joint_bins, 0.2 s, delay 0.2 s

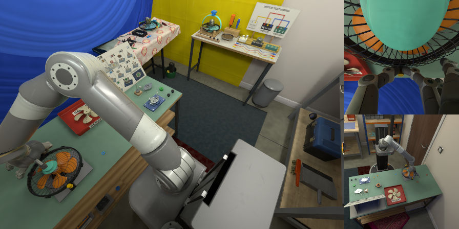R joints 0 44 48 100 -88 49 -18, 650 343 118, 48 8 -87, -8 100 5, 5, tips 0 -17 175, 30 104 172, 0 11 177, -30 104 172. Torso joints 718. Base. Camera -14 100 778, 37 -46 -81, -78 -63 0

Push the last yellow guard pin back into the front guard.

129 128 128 128 128 128 128 23 128 125 128 128 128 128 128 130 128 128 128 128 128 128 128 128
